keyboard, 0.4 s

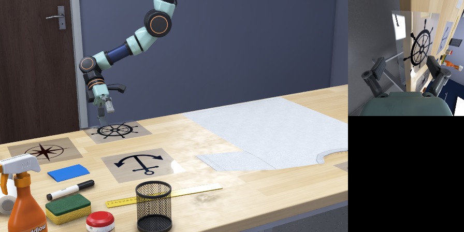R -249 633 1891, 33 68 -65, 30 -73 -61, 96. Base. Camera 1503, -1 31 95, 100 2 0

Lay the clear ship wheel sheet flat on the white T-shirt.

> d1 s2 x24
